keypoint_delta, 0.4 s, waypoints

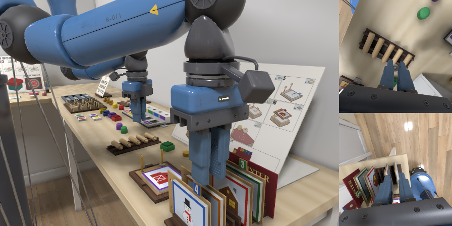R 52 171 317, 0 100 0, -86 0 -51, 19. L -104 225 785, -1 100 1, 57 -1 82, 13. Base. Camera 317, 0 26 97, 100 2 0

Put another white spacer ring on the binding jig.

R500500500 L521499353504501490499500506 B500500500
